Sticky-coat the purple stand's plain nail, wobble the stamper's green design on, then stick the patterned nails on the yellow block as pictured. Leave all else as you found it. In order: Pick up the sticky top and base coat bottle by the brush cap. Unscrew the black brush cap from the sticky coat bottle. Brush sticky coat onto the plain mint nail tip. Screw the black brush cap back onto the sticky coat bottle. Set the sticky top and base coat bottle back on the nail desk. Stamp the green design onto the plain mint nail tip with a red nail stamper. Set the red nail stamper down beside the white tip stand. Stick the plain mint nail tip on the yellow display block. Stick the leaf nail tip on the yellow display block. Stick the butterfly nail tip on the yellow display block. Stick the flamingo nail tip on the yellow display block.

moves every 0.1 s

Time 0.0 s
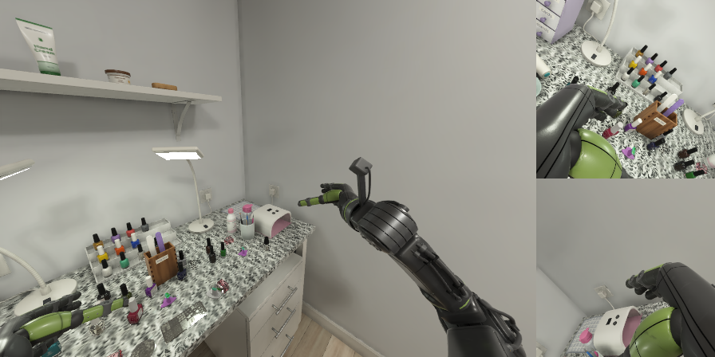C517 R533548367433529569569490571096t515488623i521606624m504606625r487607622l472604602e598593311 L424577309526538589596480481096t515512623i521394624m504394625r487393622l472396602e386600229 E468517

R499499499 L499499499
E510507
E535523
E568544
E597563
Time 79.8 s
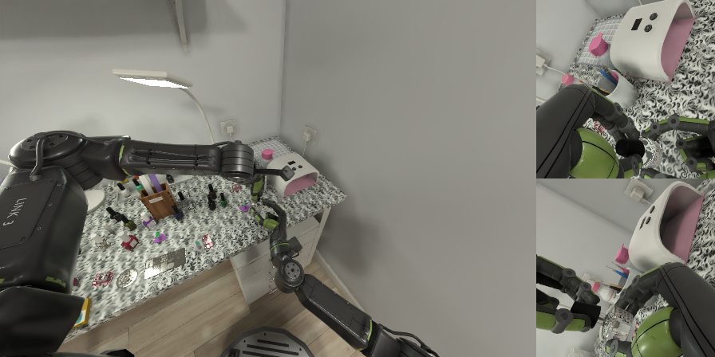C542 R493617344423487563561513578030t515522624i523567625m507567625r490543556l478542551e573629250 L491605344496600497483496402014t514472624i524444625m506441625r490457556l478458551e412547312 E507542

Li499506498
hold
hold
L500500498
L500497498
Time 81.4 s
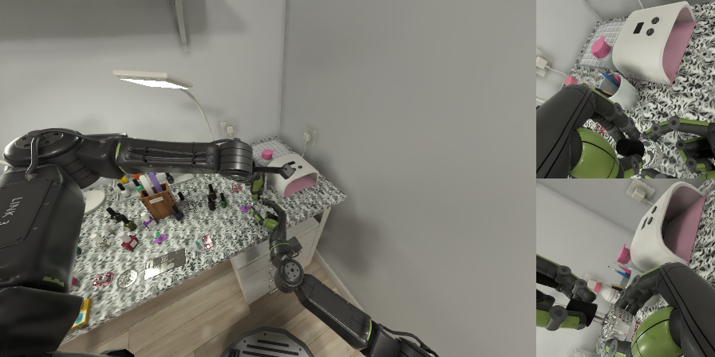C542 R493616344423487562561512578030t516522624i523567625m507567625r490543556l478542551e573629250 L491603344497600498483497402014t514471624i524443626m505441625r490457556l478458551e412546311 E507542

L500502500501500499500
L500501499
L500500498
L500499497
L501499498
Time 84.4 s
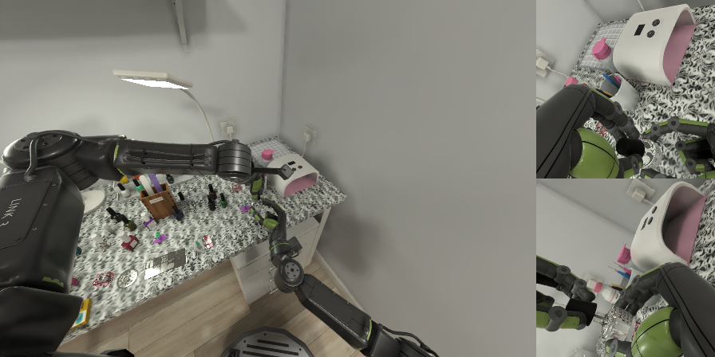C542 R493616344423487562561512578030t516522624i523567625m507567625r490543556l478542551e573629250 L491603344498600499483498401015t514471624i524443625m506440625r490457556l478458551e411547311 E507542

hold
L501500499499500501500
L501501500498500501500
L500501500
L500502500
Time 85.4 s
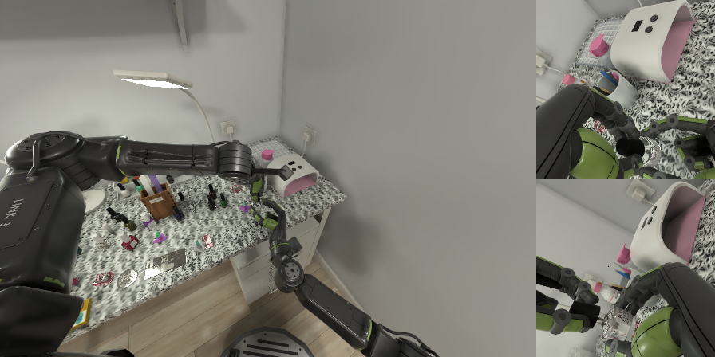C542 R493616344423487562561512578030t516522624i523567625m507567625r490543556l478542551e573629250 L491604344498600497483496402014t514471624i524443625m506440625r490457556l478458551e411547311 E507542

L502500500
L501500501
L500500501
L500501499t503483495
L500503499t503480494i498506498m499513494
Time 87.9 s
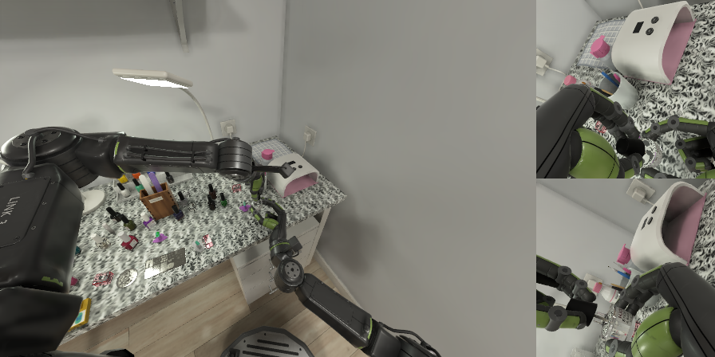C542 R493616344423487562561512578030t516522624i523567625m507567625r490543556l478542551e574628251 L491603344497600497483497402014t515471624i524443625m507440625r490457556l478458551e412545311 E507542

L501501499
L500502500501500500500
L499501499
hold
L501499497
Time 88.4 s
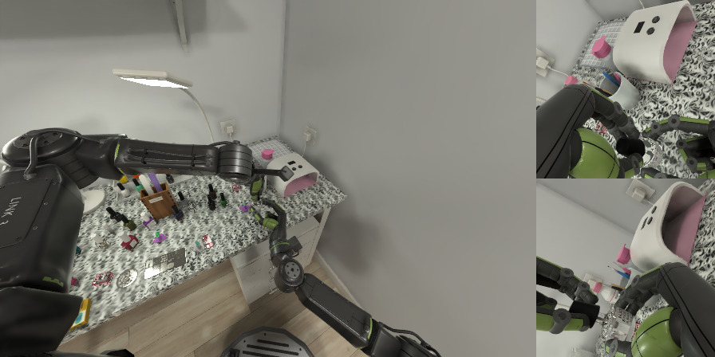C542 R493616344423487562561512578030t516522624i523567625m507567625r490543556l478542551e574628251 L491604344497600499483498401014t515471624i524443625m507440625r490457556l478458551e412546311 E507542

L502499497
L503500499
L502500501
hold
L499500500
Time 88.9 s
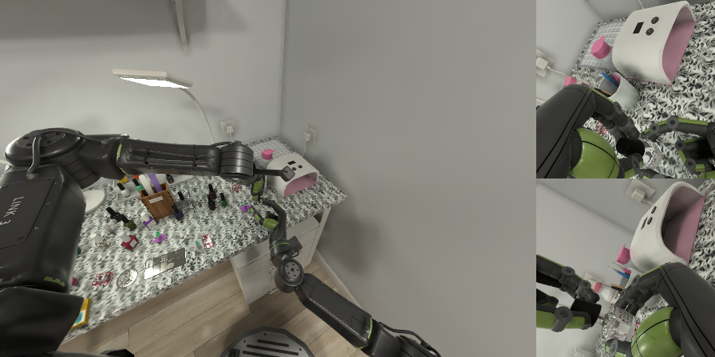C542 R493616344423487562561513578030t516522624i523567625m507567625r490543556l478542551e574628251 L491604344497600499483498401014t515471624i524443625m507440625r490457556l478458551e412546311 E507542

L499501499
L500503499
L500505498t501483495m499513493
L500505498t501480494i499508498m499514493
L500504498t501478492i498508497m499515492
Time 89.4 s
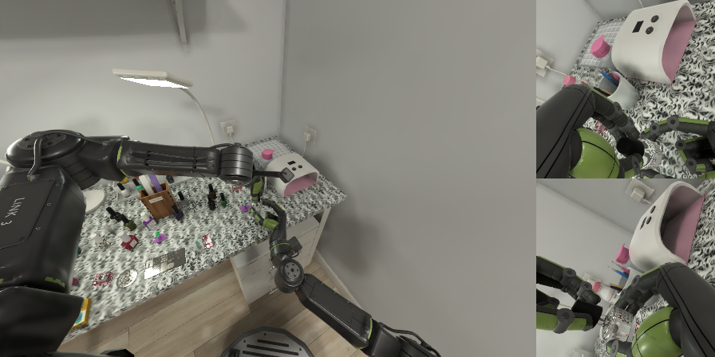C542 R493616344423487563561513578030t514522624i523567625m507567625r490543556l478542551e574628251 L491605344497600499483499401014t515471624i524443625m507441625r490457556l478458551e412546311 E507542

Lt501476492i498508497
hold
Lt502476492
hold
hold
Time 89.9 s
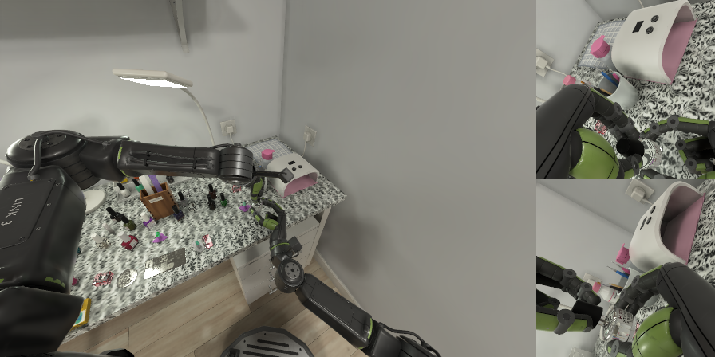C542 R493616344423487563561513578030t513522624i523567625m507567625r490543556l478542551e574628251 L491605344497600499483499401014t515471624i523444625m507441625r490457556l478458551e412547311 E507542

L500500498
L500496498
L500494498
L501494498
Rt506538486i499483494m498480492 L501495499t502479494i499506498m498514493
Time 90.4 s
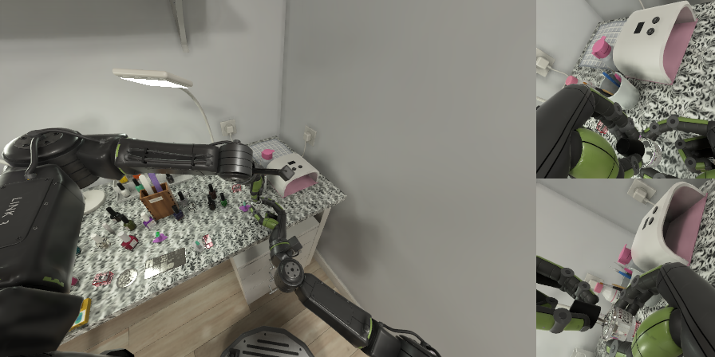C542 R493615344423487562561512578030t515522624i524567625m507567625r490543556l478542551e574628251 L491603344497600499483498401014t515471624i523444625m507440625r490457556l478458551e412546311 E507542

Lt502483495i499504499m498512494
hold
Ri498484495m499482493 Li499505498
hold
hold
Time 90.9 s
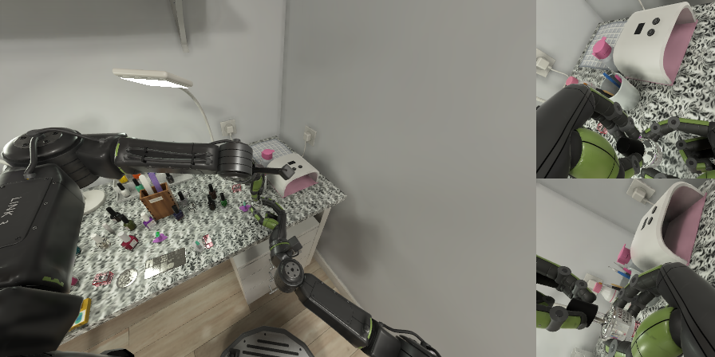C542 R493616344423487562561512578030t516522624i526567625m504566626r490543556l478542551e574628251 L491603344497600499483498401014t515471624i524443625m506440625r490457556l478458551e412545311 E507542

L500499498501500496500
L499499498502500492500
L498499498501500494500
hold
hold
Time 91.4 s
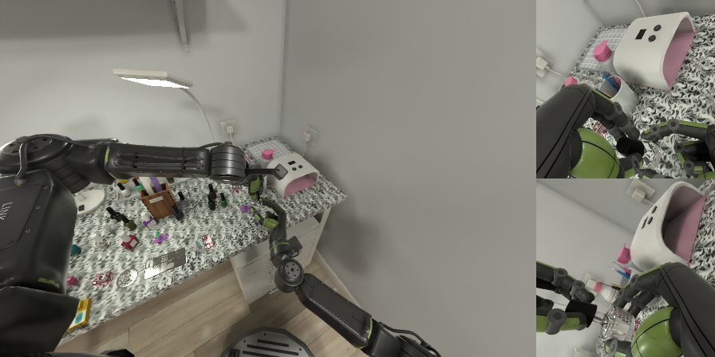C542 R493616344423487562561512578030t516522624i526567625m504566626r490543556l478542551e574628251 L491603344505600500483501402014t515471624i524443625m506440625r490457556l478458551e408547309 E507542

hold
L502500500
hold
L501501499
hold
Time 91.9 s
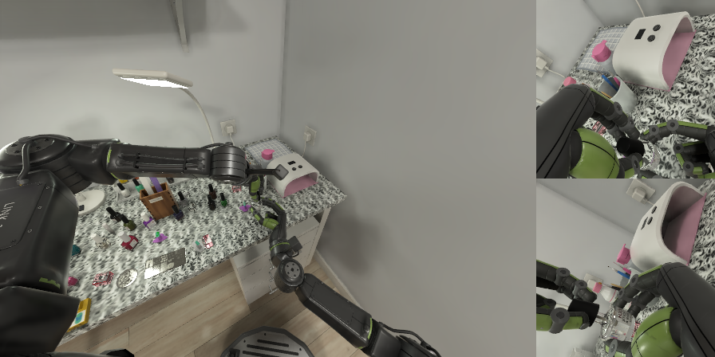C542 R493616344423487562561512578030t516522624i526567625m504566626r490543556l478542551e574628251 L491603344505600500483501401014t515471624i524443625m506440625r490457556l478458551e408548309 E507542

hold
Rt503538486i496483494 L501499499
hold
hold
Lt500484495
hold
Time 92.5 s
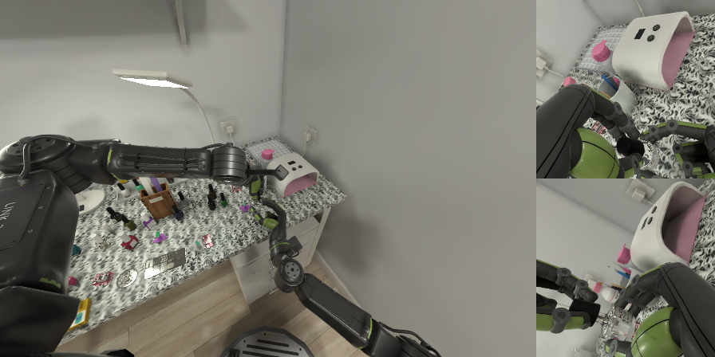C542 R493616344423487562561512578030t516522624i524567625m504566626r490543556l478542551e574628251 L491604344505600500483501401014t515471624i524443625m506440625r490457556l478458551e408548310 E507542

hold
L500498498
L500497498
hold
L501498499
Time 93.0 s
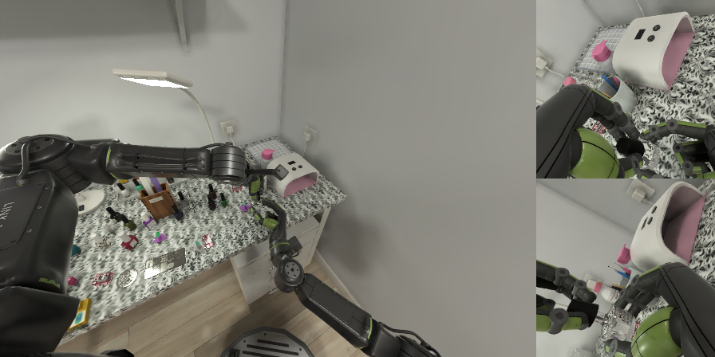C542 R493616344423487562561512578030t516522624i524567625m504566626r490543556l478542551e574628251 L491603344505600500483501402014t515471624i524443625m506440625r490457556l478458551e408548309 E507542

L501499499
L501500499
Rt502538486i498482494 L500502499
L500502499
L500501499
L501502499
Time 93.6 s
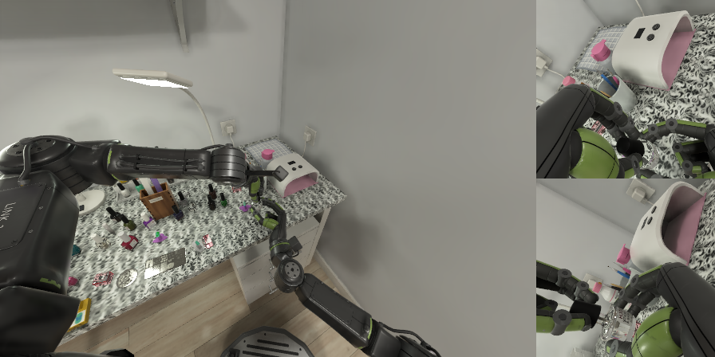C542 R493616344423487562561513578030t515522624i525567625m504567626r490543556l478542551e574628251 L491604344505600500483501402014t515471624i524443625m506440625r490457556l478458551e408548309 E507542

L501502499
L501502499t500483495i499506498m499513494
Lt500480494i499507498
Lt500478493i498508497m500515493
Lt501477492i498508497
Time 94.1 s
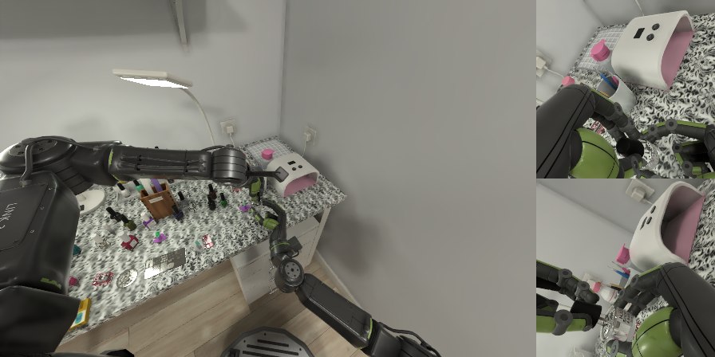C542 R493616344423487563561513578030t514522624i525566625m504567626r490543556l478542551e574628251 L491604344505600500483501402014t515471624i524444625m507440625r490457556l478458551e408548310 E507542

Rt504537486i497482494m501481491
Lm498515492
hold
L500502498
hold
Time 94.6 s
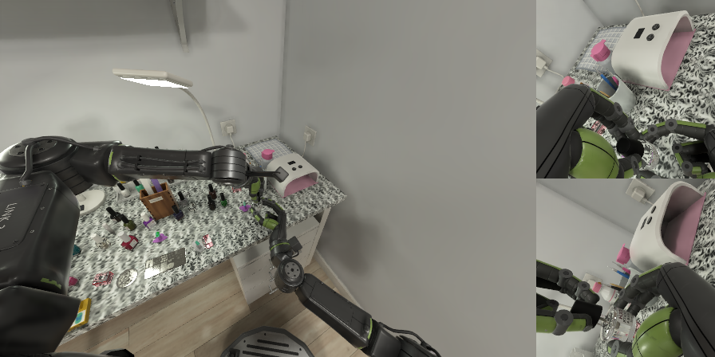C542 R493616344423487562561513578030t513522624i525566625m505567626r490543556l478542551e574628251 L491605344505600501483501402014t514471624i524444625m507440625r490457556l478458551e408548310 E507542

hold
hold
Rt507537486 L500501498
L500501497
hold
hold
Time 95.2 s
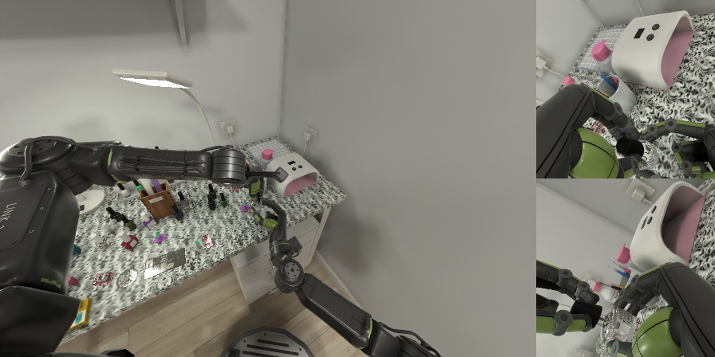C542 R493616344423487562561512578030t514522624i525566625m505567626r490543556l478542551e574628251 L491604343505600501483501402014t514471624i524444625m507440625r490457556l478458551e408548309 E507542

hold
L499502498
hold
hold
L500502497t503477492
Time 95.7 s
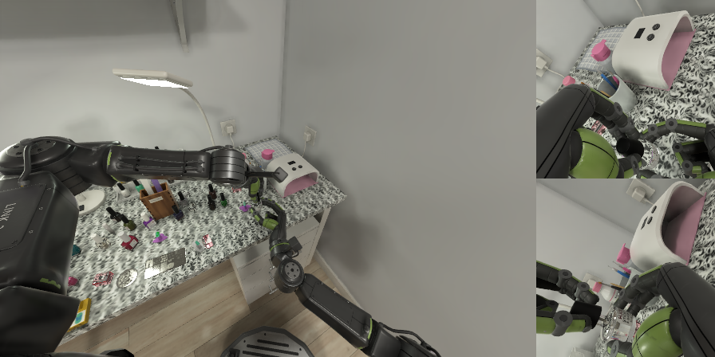C542 R493616344423487562561512578030t514522624i525566625m505567626r490543556l478542551e574628251 L491604343505600501483502402014t514471624i524444625m507440625r490457556l478458551e408549309 E507542

L501502497
Rt507538486i496482493 L501502497
hold
L499502497
hold
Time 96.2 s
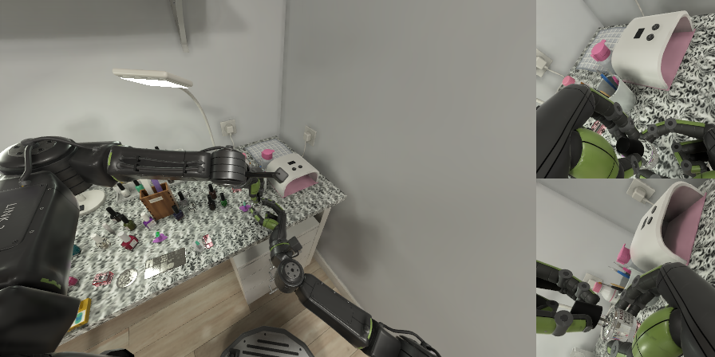C542 R493616344423487562561512578030t514522624i523566625m505567625r490543556l478542551e574628251 L491604343505600501483502402014t514470624i524443625m507440625r490457556l478458551e408549309 E507542

hold
hold
hold
L501502498
hold
hold
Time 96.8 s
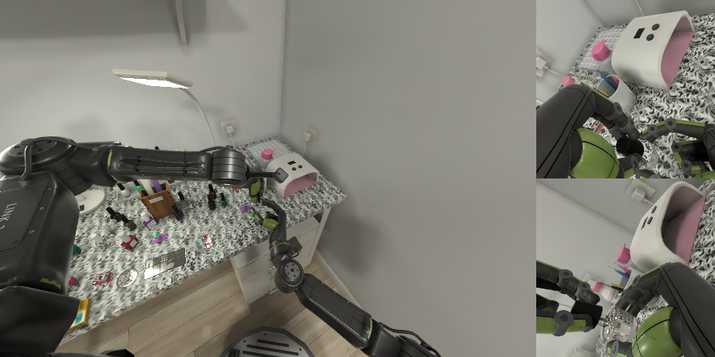C542 R493616344423487562561512578030t514522624i523566625m505567625r490543556l478542551e574628251 L491604343505600501483502402014t514470624i524443625m507440625r490457556l478458551e408549309 E507542

hold
hold
L500501498
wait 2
L500499498
L500496498t504477492m498517491
L500493498
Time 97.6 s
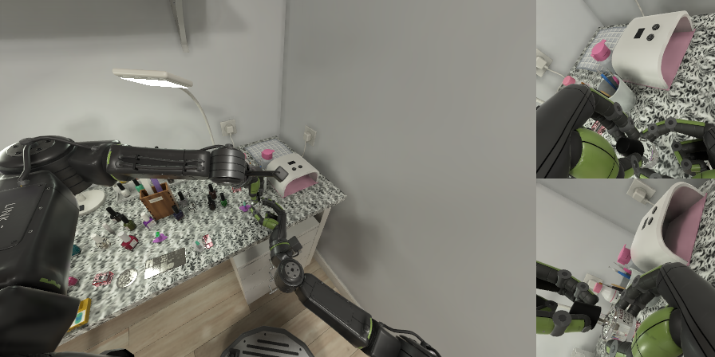C542 R493615344423487562561512578030t515521624i523566625m505566625r490543556l478542551e574628251 L491604343505600500483501401013t516470624i524443625m505441625r490457556l478458551e408548309 E507542

L500492499t503480494i499506498m500515493
Lt501485495i499505498m502512494
Lt499485495
L501499498
L501500498
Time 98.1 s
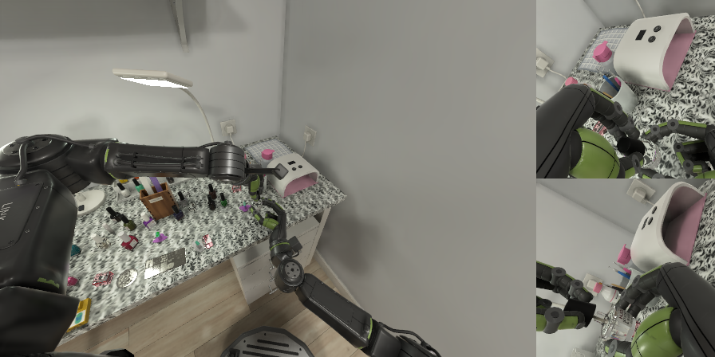C542 R493616344423487562561512578030t516521624i523566625m505566625r490543556l478542551e574628251 L491602343505600500483501401014t517470624i524443625m506440625r490457556l478458551e408548309 E507542

L501501499e500497500
L501502499
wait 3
Rt503538486
hold
hold
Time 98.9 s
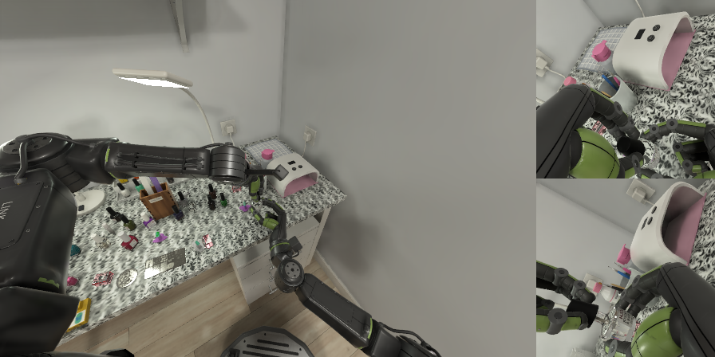C542 R493616344423487562561512578030t516521624i523566625m505566625r490543556l478542551e574628251 L491603343505600500483501401014t516470624i524443625m507440625r490457556l478458551e408547309 E507542

R500498499498500499500
R500498498497500499500 Lt498485495
R500498497497500499500
R500499497497500499500t502538486
hold
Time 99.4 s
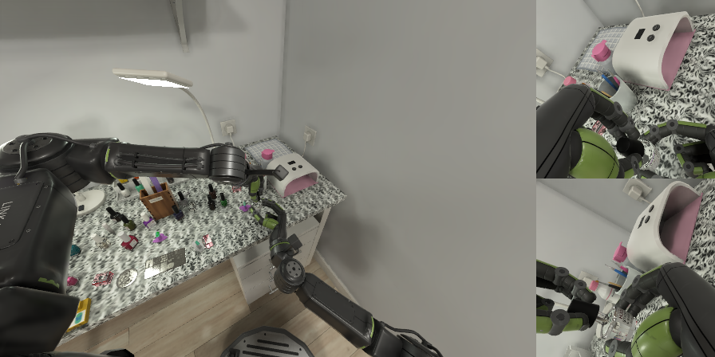C542 R493616344423491563561515578030t516521624i523566625m505566625r490543556l478542551e574628251 L491603343505600500483501402014t515471623i524443625m507440625r490457556l478458551e408547309 E507542

hold
hold
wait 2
R501498500
hold
hold
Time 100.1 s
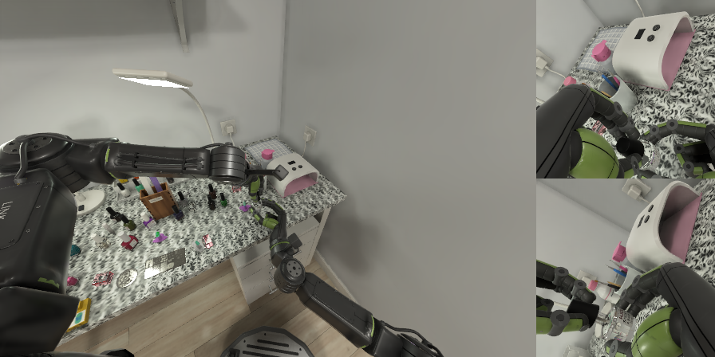C542 R493616344423492563561515577030t515521624i523566625m505566625r490543556l478542551e574628252 L491603343505600500483501401014t515471623i524443625m507440625r490457556l478458551e408547309 E507542

hold
Lt501484496i499504499m499513493
Rt502538486i499482494
hold
hold
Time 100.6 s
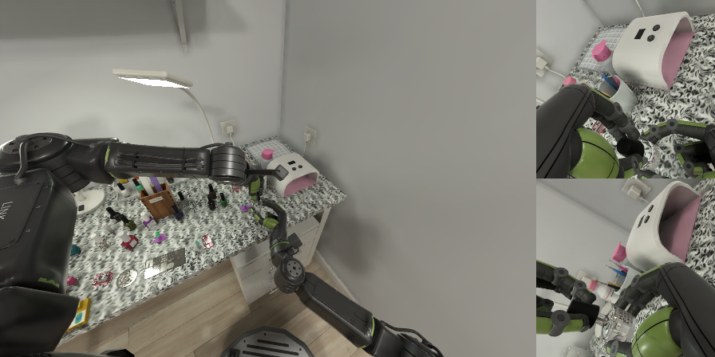C542 R493616344423492563561515577030t514521624i524566625m505566625r490543556l478542551e574628252 L491603343505600500483501401014t515471624i524443625m507440625r490457556l478458551e408547309 E507542

hold
hold
L500500499
L500501499
L501501499
hold
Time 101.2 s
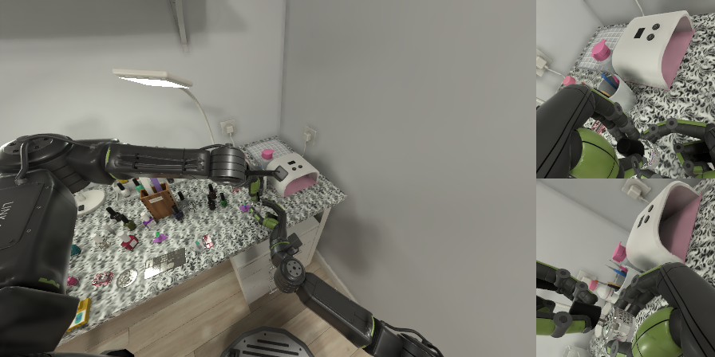C542 R493616344423492563561515577030t514522624i524566625m505566625r490543556l478542551e574628252 L491604343505600500483501402014t515471624i524443625m507440625r490457556l478458551e408547309 E507542

L501499500
hold
L501500499
hold
hold
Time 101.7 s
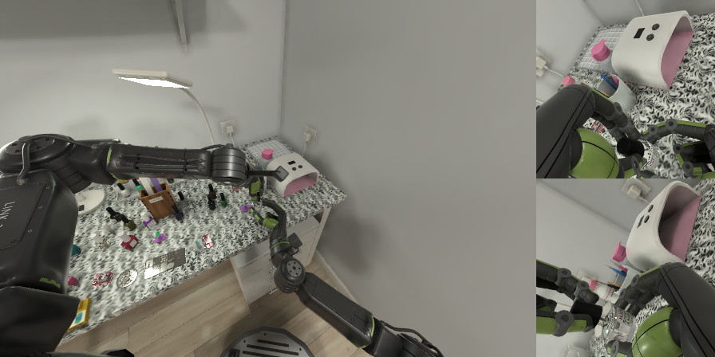C542 R493616344423492563561515577030t514522624i524566625m505566625r490543556l478542551e574628252 L491604343505600500483501402014t515471624i524444625m507441625r490457556l478458551e408547309 E507542

L501499500
hold
hold
L500500499
hold
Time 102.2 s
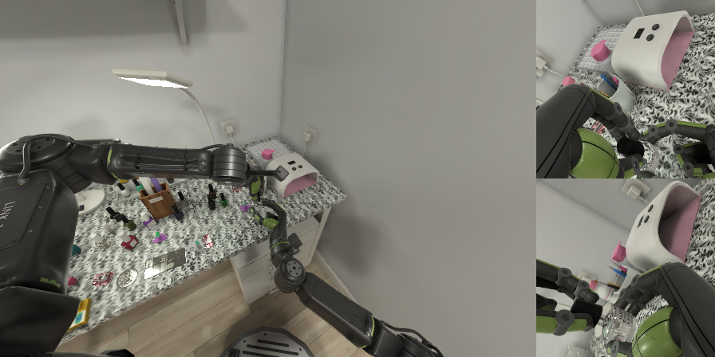C542 R493616344423492563561515577030t514522624i524566625m505567625r490543556l478542551e574628252 L491604343505600500483501402014t515471624i524444625m507441625r490457556l478458551e408547310 E507542

L500500498
Rt505538486
hold
hold
Lt502482494
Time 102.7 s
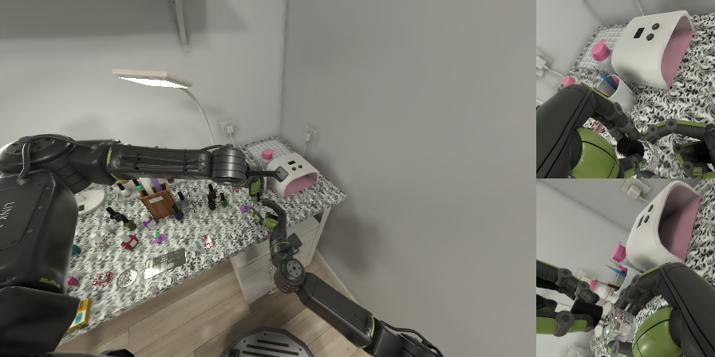C542 R493616344423492563561515577030t513522624i524566625m505567625r490543556l478542551e574628252 L491604343505600500483501402014t515471624i524444625m507441625r490457556l478458551e408548309 E507542

Lt502479493i499505498m499514492
Lt502477492i499506498m499515492
Lt502477492i499507498m499516492
hold
Rt506538486i497482494m500481491 Li498507497m498517491
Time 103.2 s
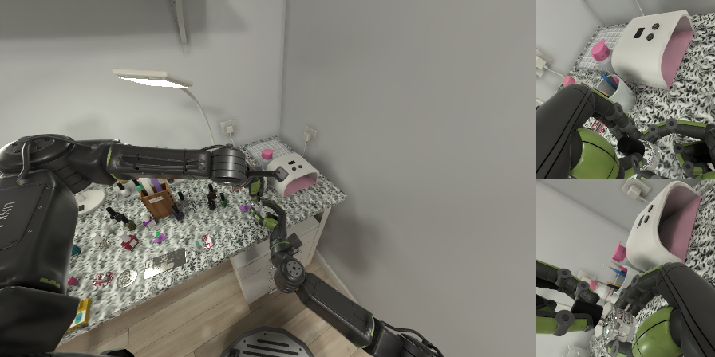C542 R493616344423492563561515577030t513522624i524566625m505567625r490543556l478542551e574628252 L491604343505600500483501401014t515470624i525444625m508440625r490457556l478458551e408548309 E507542

L500498499500500498500
L499497499499500496500
L499497498502500496500t501484495i499503499m499514493
L499497496505500497500m499513493
L499497496507499497500i499504499
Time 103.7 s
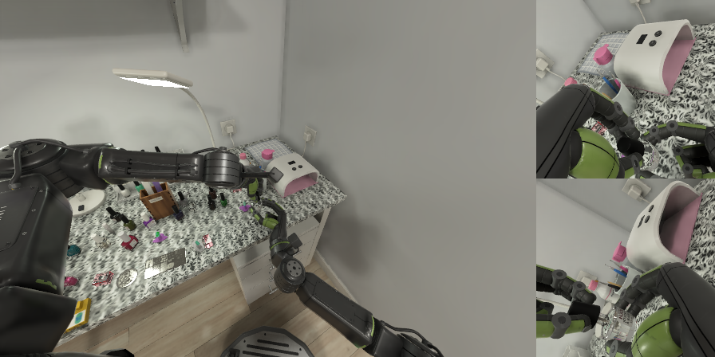C542 R493615344423491563561515577030t515522624i523566625m505566625r490543556l478542551e574628252 L491603343511599504483506402014t516470624i524443625m507440625r490457556l478458551e405549308 E507542

L499498496507500496500
L500499496505500497500
L500500497504500498500
hold
R501499499 L501501499
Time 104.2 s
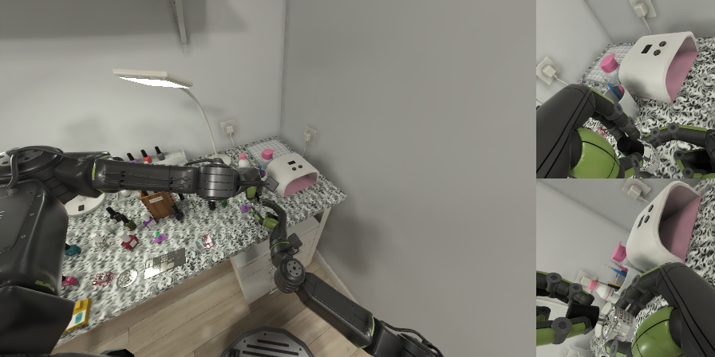C542 R493616344423492563561515577030t515522624i523566625m505566625r490543556l478542551e575628252 L491603342515598512483514402014t516470624i524443626m506440625r490457556l478458551e403551306 E507542

L501501499
L501501499
L500501499
hold
L501500500
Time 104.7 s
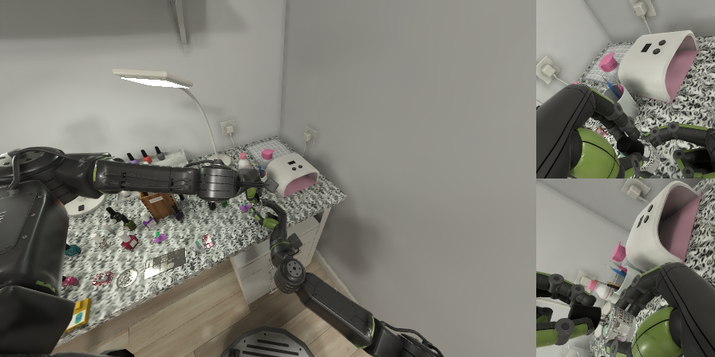C542 R493616344423492563561515577030t515522624i523566625m505566625r490543556l478542551e575628252 L491604342515598512483514402014t516470624i524443626m506440625r490457556l478458551e403552306 E507542

Lt500482494i499506498m499514493
L502500500t500480493i498507497m499515492
Lt501477492i498508497m499516492
L501500500
L501500501
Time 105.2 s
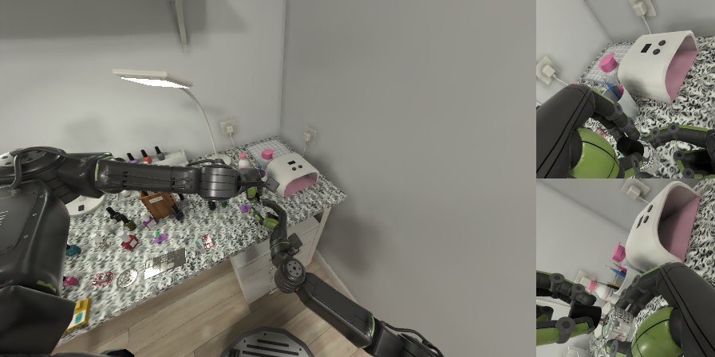C542 R493616344423492563562515577030t515522624i523567625m505566625r490543556l478542551e575628252 L491604343515598512483514402013t515470624i524444625m506440625r490457556l478458551e403552307 E507542

hold
L502500500
hold
hold
Rt502538486
hold
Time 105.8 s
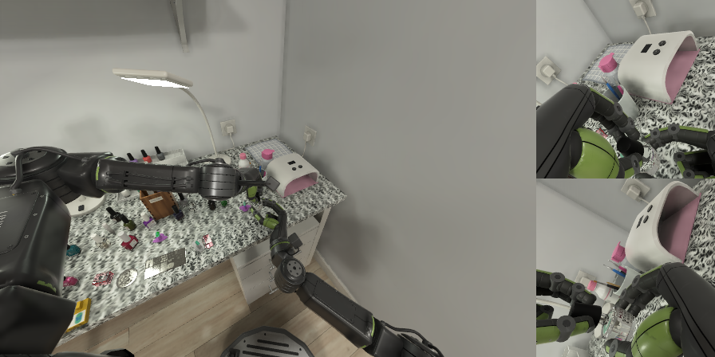C542 R493616344423492563562515577030t516522624i523567625m505566625r490543556l478542551e575628252 L491604343515598512483514402013t515471624i524444625m506441625r490457556l478458551e403552307 E507542

hold
L501500500
L501500500499500501500
L502500500498500501500
L502500501497500501500
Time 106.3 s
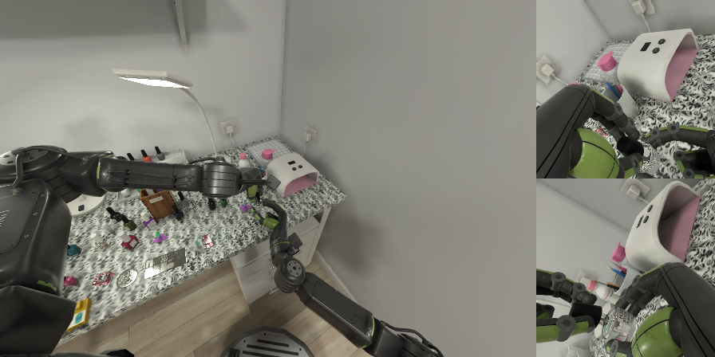C542 R493616344423492563562515577030t515522624i523567625m505566625r490543556l478542551e575628252 L491604343514599510483512402013t515471624i524444625m506441625r490457556l478458551e404551307 E507542

L502500501497500501500
L502500500498500501500
L501500500498500501500
L501500500497500502500
Lt500477492i499506498
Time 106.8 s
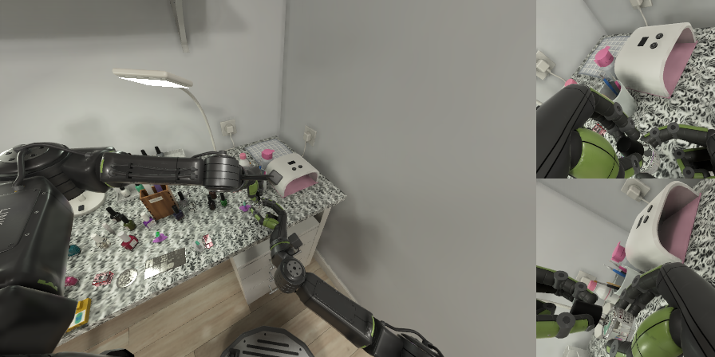C542 R493616344423492563562515577030t515522624i523567625m505566625r490543556l478542551e575628252 L491604344512599506483507402013t515471624i524444625m506441625r490457556l478458551e405550308 E507542

L502500500498500501500
L501501499497500501500
L501501499497500501500
L501501499497500501500e502495501
R500498499500500500500 L501501499498500501500
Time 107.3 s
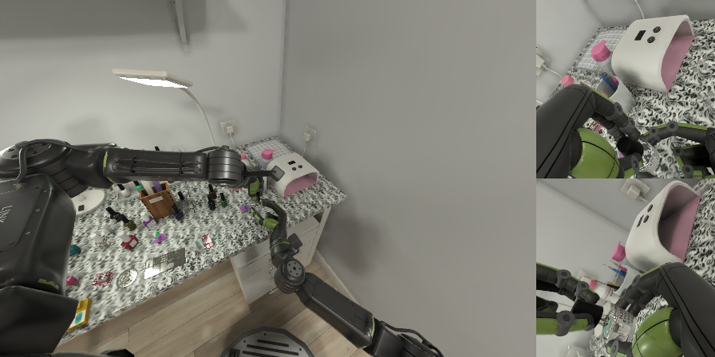C542 R493616344423492563561515577030t514522624i523567625m505567625r490543556l478542551e575628252 L491604344509600500483501401013t515471624i524444625m506440625r490457556l478458551e406549308 E507542

L501501499499500501500
hold
hold
hold
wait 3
L501501498499493499500
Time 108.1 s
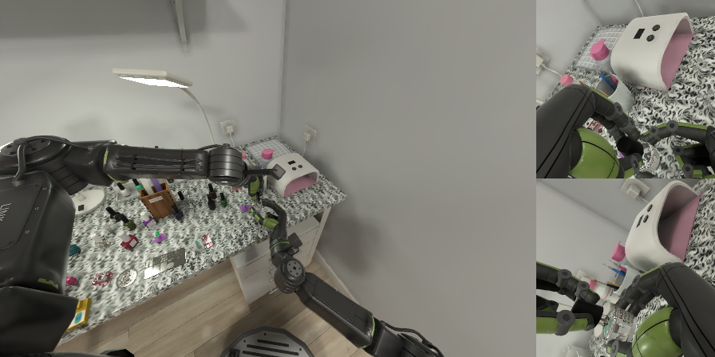C542 R493616344423492563562516577030t514522624i523567625m505567625r490543556l478542551e575628252 L491604344508600499483501401013t515471624i524444625m506440625r490457556l478458551e407548309 E507542

L500501498499486497500
L500501499499483497500
L500501499499482497500
L500501498500482497500
L500501498500486497500
